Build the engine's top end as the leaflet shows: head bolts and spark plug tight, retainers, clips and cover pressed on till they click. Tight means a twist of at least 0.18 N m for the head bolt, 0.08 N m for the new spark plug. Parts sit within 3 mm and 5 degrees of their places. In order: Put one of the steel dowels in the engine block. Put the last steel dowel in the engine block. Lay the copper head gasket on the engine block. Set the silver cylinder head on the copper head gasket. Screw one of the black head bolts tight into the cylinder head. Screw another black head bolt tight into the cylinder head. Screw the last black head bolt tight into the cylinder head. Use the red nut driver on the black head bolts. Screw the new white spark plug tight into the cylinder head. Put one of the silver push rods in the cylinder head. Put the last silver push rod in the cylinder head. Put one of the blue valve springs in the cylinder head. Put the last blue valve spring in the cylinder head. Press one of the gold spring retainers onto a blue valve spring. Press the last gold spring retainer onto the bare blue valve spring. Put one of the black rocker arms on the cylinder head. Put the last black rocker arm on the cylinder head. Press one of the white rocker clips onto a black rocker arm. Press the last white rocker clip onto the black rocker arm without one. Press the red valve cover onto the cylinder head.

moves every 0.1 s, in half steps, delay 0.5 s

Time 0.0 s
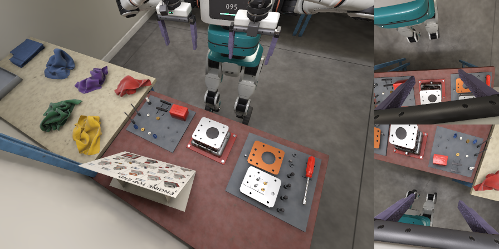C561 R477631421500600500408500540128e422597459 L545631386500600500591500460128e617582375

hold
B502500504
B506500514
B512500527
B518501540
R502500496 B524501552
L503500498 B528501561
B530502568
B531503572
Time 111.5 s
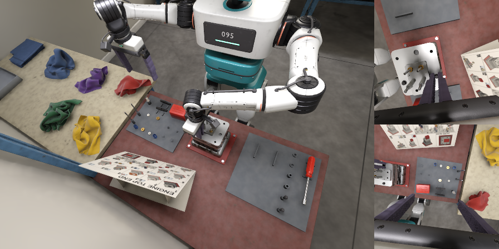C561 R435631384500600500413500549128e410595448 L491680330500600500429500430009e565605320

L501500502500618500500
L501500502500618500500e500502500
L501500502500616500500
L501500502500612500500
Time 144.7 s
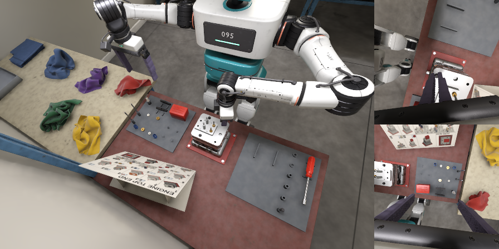C561 R435631384500600500413500549128e410595448 L519679343499600500471500404009e589604316

L504500499500620500500e504502499
L503500498500620500500
L503500498499614498500
L503500498499586498500
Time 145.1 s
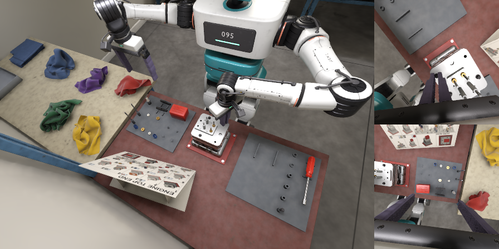C561 R435631384500600500413500549128e410595448 L519679343500600500407500463009e589605316

L503500498500554500515
L503500498500526500506
hold
hold
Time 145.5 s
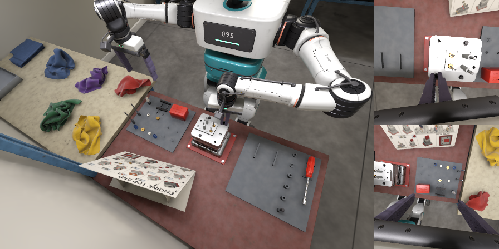C561 R435631384500600500413500549128e410595448 L519679343500600500412500548009e589607316

L500500500500502500500
hold
L500500500500492500500
L500500500500450500500e498492501
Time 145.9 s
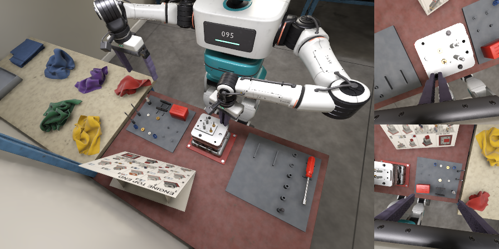C561 R435631384500600500413500549128e410595448 L519679343500600500427500568020e590607316

L500500500500406500500
L500500500500386500500
L500500500500382500500e498492501
L500500500499382498500
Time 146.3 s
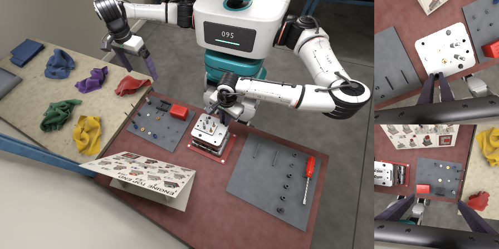C561 R435631384500600500413500549128e410595448 L519679342500600500425500567015e590607316

L500500500499382498500
L500500500500382500500e503492500
L500500500500382500500
L500500500500382500500
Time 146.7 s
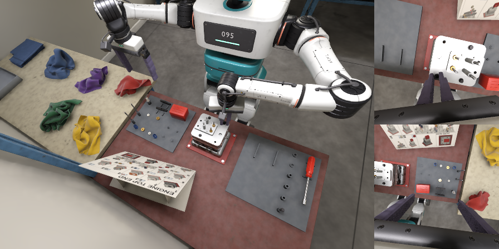C561 R435631384500600500413500549128e410595448 L519680343500600500400500493015e590606316

L500500500500382500500e503490500
L500500500500384500500
L500498500500384500500
L500500500500382500500e498494501
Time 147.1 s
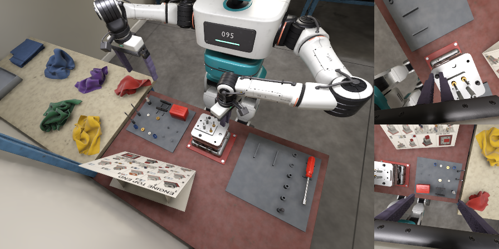C561 R435631384500600500413500549128e410595448 L519680343500600500443500418015e589604316

L500500500500382500500
L500500500500382500500e497488502
L500500500500382500500
L500500500501382502500
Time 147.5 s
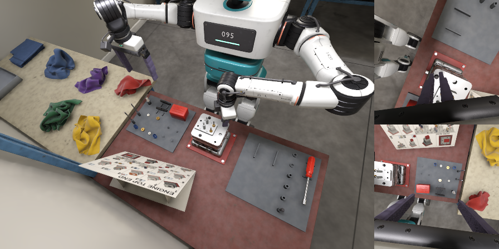C561 R435631384500600500413500549128e410595448 L519679343500600500528500404015e589603316

L500500500501388502500e500490503
L500500500500416500500
L500500500500448500485
L500500500500476500500
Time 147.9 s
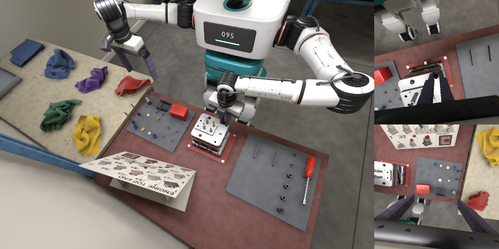C561 R435631384500600500413500549128e410595448 L519679343500600500593500463015e589601316

hold
L500500500500500500500
hold
hold
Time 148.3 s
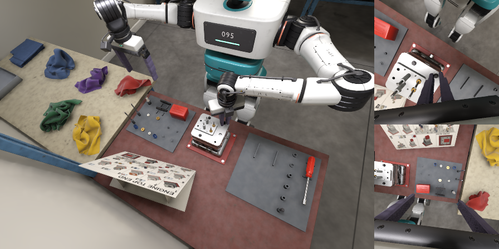C561 R435631384500600500413500549128e410595448 L519679343500600500597500526015e589599317

hold
hold
L504500502502550499500
L504500502500600500500
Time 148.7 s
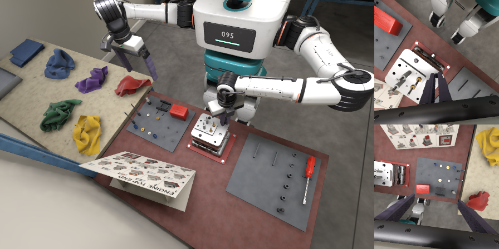C561 R435631384500600500413500549128e410595448 L519679342500600500596501529009e589599317

L504500502499616498500e497506500
L504500502500618497500
L504500502500620497500
L504500502500620497500e499506498
L506500501499618498500
L506500501499618498500
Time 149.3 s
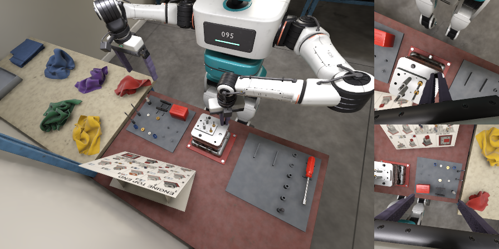C561 R435631384500600500413500549128e410595448 L519679342499600500600501493009e589601316

L506500501500618497500e497504500
L506500501500620497500
L507500500499620498500
L506500498499618498500e500502500
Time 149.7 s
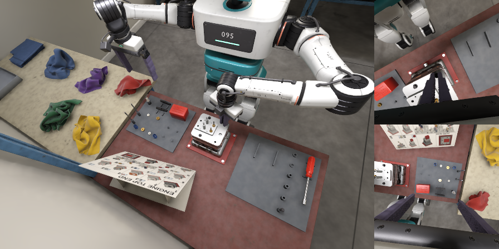C561 R435631384500600500413500549128e410595448 L519679342499600500548500412009e589603316

L506500498499618498500
L506500498499618498500
L506500498499620498500
L505500496499620498500e500500500
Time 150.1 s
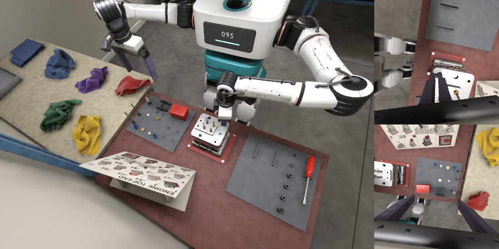C561 R435631384500600500413500549128e410595448 L519680343500600500461500408009e589605316

L503500498499618498500
L503502498499618498500
L503502498500618500500e500504500
L503502498500612500500
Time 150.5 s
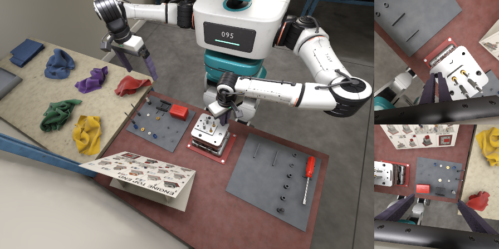C561 R435631384500600500413500549128e410595448 L519680343500600501404500472009e589606316

L503500498500584500500
L502500499500552500500
L502500499500526500500
hold
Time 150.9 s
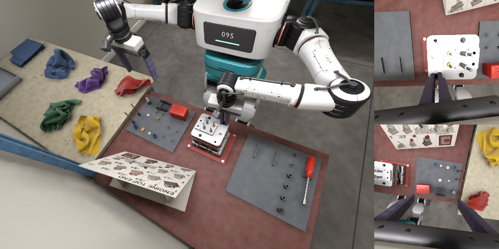C561 R435631384500600500413500549128e410595447 L519680343500600500418500558009e589607316

hold
L502500499500500500514
L502500499500500500505
hold
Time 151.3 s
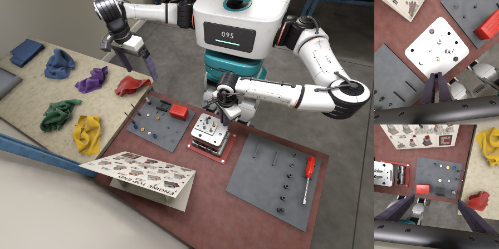C561 R435631384500600500413500549128e410595448 L519680343500600500458500591009e589607316

hold
L500498500
L500486500
L501474494500498500509
L514468472500490500500
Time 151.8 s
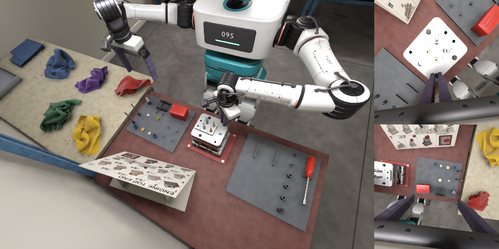C561 R435631384500600500413500549128e410595448 L519680343500600500461500592023e590608316

L530470447499476498500
L542490426500454500500e562492506
L546514412500436500500
L550524407500430500500
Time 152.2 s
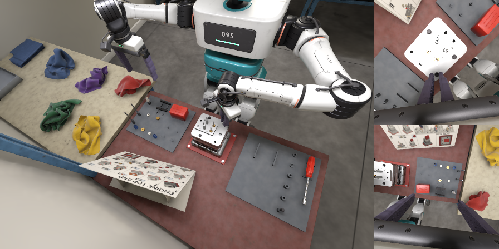C561 R435631384500600500413500549128e410595448 L520678342500600501461499592014e590607316

L551524406499428498500
L553524407499428498500
L551524408499428498500
L550522407497428500500e529506508
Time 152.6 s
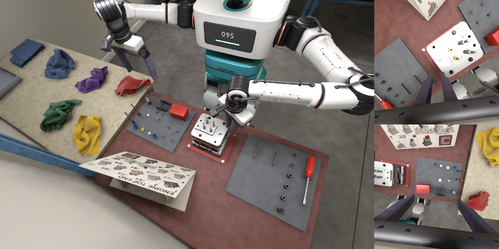C561 R435631384500600500413500549128e410595448 L528675327500600501433500574023e602605317

L551522408497428500500e523502507
L551524408498430501500
L550524407500430500500
L551522406499428498500
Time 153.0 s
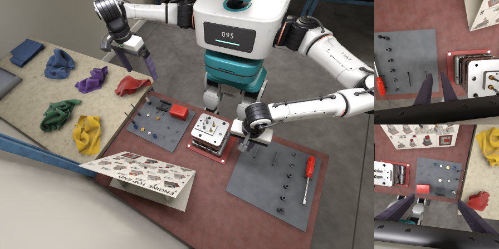C561 R435631384500600500413500549128e410595448 L539680306500600501404500528023e613609319

L550522407497428500500
L548522408497428500500
L548522408499430498500e473508491
L544522416499442498500e463508488
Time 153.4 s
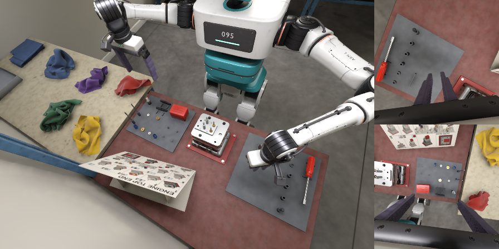C561 R435631384500600500413500549128e410595448 L550685286500600501404500473023e617611320

L537524427497456500500e462514489
L527530447497474500500e466514491
L515530466497488500500e472516493
L505524486
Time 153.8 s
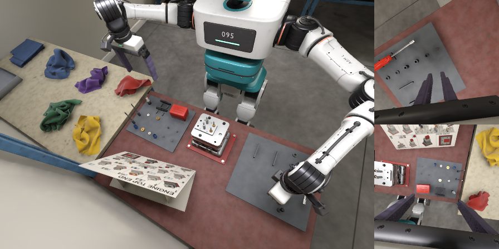C561 R435631384500600500413500549128e410595448 L561690265500600501432501426023e613614319

L499516496
hold
hold
hold
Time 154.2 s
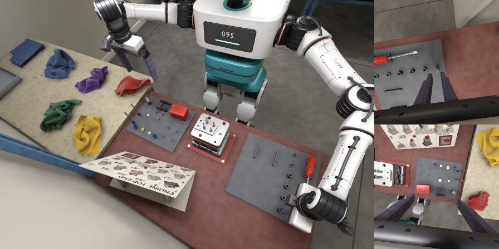C561 R435631384500600500413500549128e410595448 L568696253500600501451501413023e605617317

hold
L500520500
L498538501
L498536501
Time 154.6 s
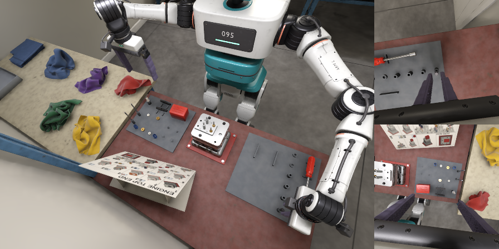C561 R435631384500600500413500549128e410595448 L568698252500600500451500413023e605618317

L500524500500500500476
hold
L500504500
hold
hold
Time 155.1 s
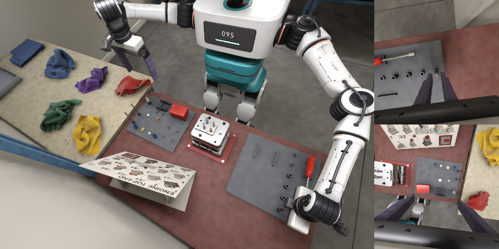C561 R435631384500600500413500549128e410595448 L568703253500600500451500413023e604621317

hold
L500496500
L500472500
L497444502500496500500
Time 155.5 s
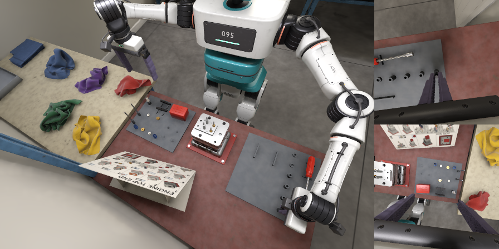C561 R435631384500600500413500549128e410595448 L568705253500600500451500413009e603622317

L485430519500480500500
L468432537500462500500e524460502
Re501498502 L456450548500444500500e517466502
L453468553503432500500e510478503
L453476553503426500500
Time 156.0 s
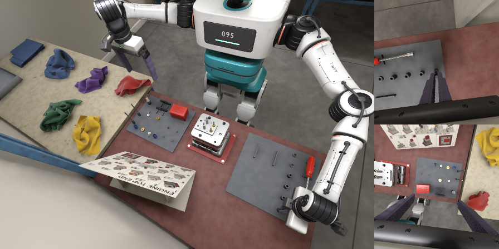C561 R435631384500600500413500549128e410595448 L568699253500600500452500412009e605619317

L452474552503426500500
L450474553501426502500
L450476553501424502500
L453476553500424500500e488484497
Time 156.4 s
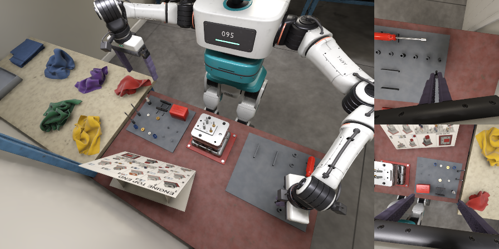C561 R435631384500600500413500549128e410595448 L560689261500600499483499401009e609613318

L453476553502426499500e487476500
L453476553503426500500
L452476552501424502500
L452476552500424500500
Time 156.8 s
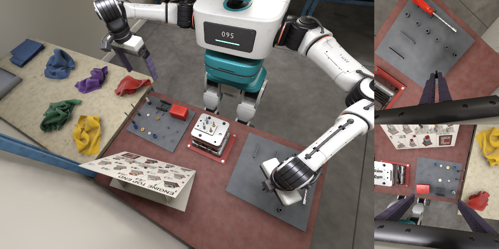C561 R435631384500600500413500549128e410595448 L548683274500600499545499411009e610610318

L452474552501426502500
L450474553501426502500e473482498
L453476553501424502500e469476499
L453476553500424500500
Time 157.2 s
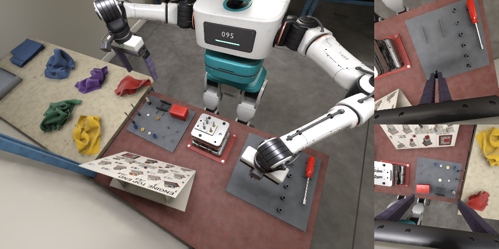C561 R435631384500600500413500549128e410595448 L538677286500600500586500449009e606606317

L453476553500426500500
L452476552501426502500
L450476553501426502500
L450474556501428502500e456472505
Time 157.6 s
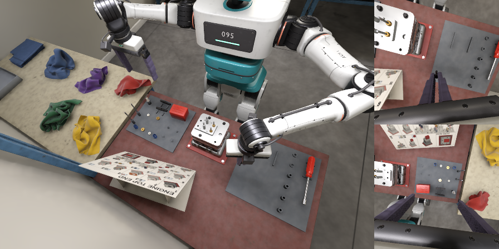C561 R435631384500600500413500549128e410595448 L527672298500600500600500504009e600602317

L451478555500434500500
L458492547500454500500
L467510535501476502500
L482518519501490502500
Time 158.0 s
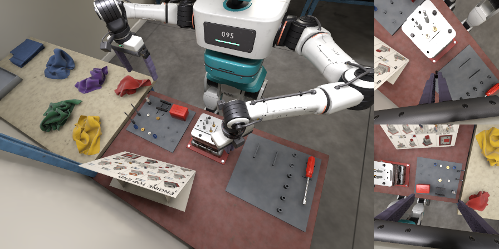C561 R435631384500600500413500549128e410595448 L517666310500600500582500557009e591598317

L496516505
L500510500
hold
hold
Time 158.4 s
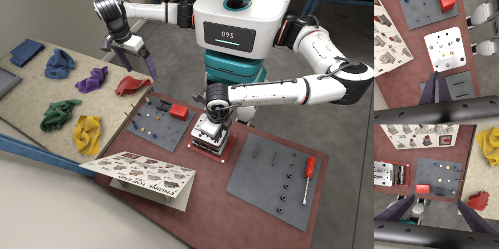C561 R435631384500600500413500549128e410595448 L507664320500600500557500582009e582594318

hold
hold
L500502500
L501506502
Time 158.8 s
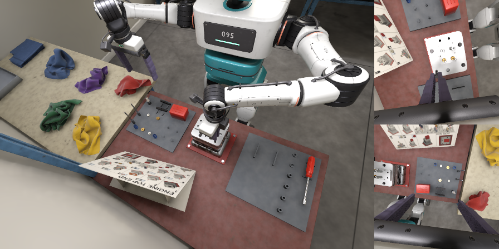C561 R435631384500600500413500549128e410595448 L507667321500600500556500583009e582595318

L503510500
L502510499
L500510500
L500512500
L500512500
L500512500
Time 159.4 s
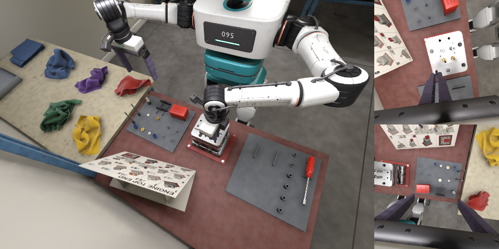C561 R435631384500600500413500549128e410595448 L507668321500600500556500583009e582596318

L500510500
L500510500
L500512500
L500512500
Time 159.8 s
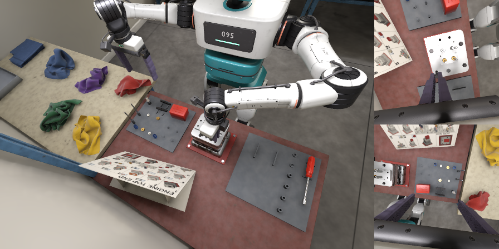C561 R435631384500600500413500549128e410595448 L507670321500600500556500583009e582597318

L500510500
L500510500
L500512500
L498512501
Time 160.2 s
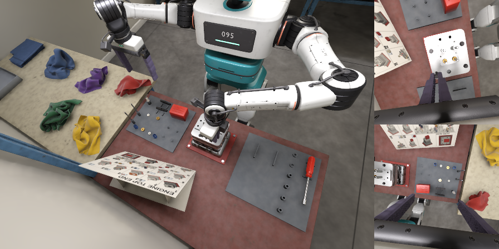C561 R435631384500600500413500549128e410595448 L507673321500600500556500583009e582598317

L498510501
L500510500
L500510500e496498501
L502512499
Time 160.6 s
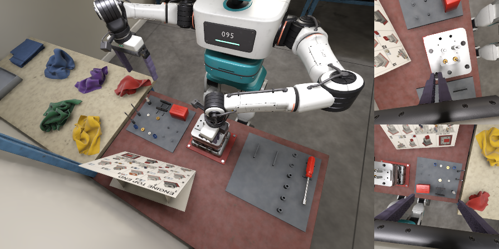C561 R435631384500600500413500549128e410595448 L507675321500600500556500583009e582599317

hold
hold
L500502500500508500500
L500502500500550500500
